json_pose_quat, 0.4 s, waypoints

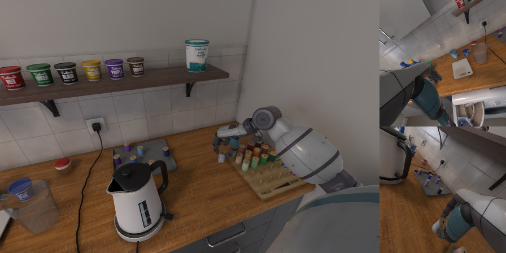R 498 -559 119, 11 4 -99, 93 34 11, 13, tips 21 35 153, 24 80 155, 9 56 79. L 447 455 326, 0 0 -100, -100 0 0, 119, tips 21 14 152, 30 -130 154, 6 -130 154. Base. Head -39 32. Camera 119 -57 631, 66 -54 -52, -64 -77 0
{"right": {"position": [0.498, -0.559, 0.119], "rotation": [0.033, 0.574, 0.817, 0.047], "gripper": 0.013, "thumb": [0.021, 0.035, 0.153], "index": [0.024, 0.080, 0.155], "middle": [0.009, 0.056, 0.079]}, "left": {"position": [0.447, 0.455, 0.326], "rotation": [0.000, 0.707, -0.707, 0.002], "gripper": 0.119, "thumb": [0.021, 0.014, 0.152], "index": [0.030, -0.130, 0.154], "middle": [0.006, -0.130, 0.154]}, "base": [0.000, 0.000, 0.000], "head": [-0.689, 0.551]}

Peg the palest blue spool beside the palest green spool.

{"right": {"position": [0.392, -0.622, 0.117], "rotation": [0.029, 0.583, 0.811, 0.043], "gripper": 0.000, "thumb": [0.023, 0.045, 0.151], "index": [0.025, 0.070, 0.152]}, "left": {"rotation": [0.000, 0.707, -0.707, 0.000]}}
